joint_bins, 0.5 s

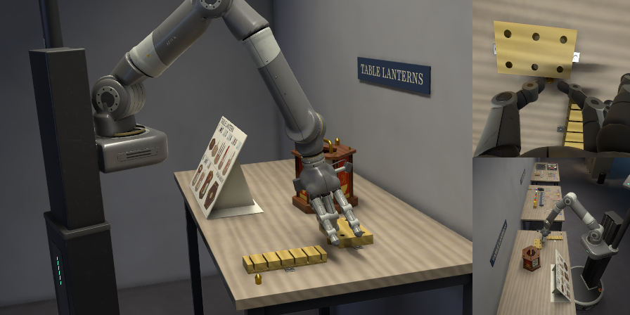R joints 48 45 2 108 9 20 40, 466 -387 55, 19 -6 -98, -27 -96 0, 23, tips 0 -24 176, 30 124 157, 0 22 178, -30 119 162. Torso joints 851. Base. Camera -483 -1592 614, 48 85 -23, 86 -50 -6

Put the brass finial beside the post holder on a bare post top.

129 134 129 127 130 122 128 40 128 128 128 128 128 128 128 128 128 128 128 128 128 128 128 128
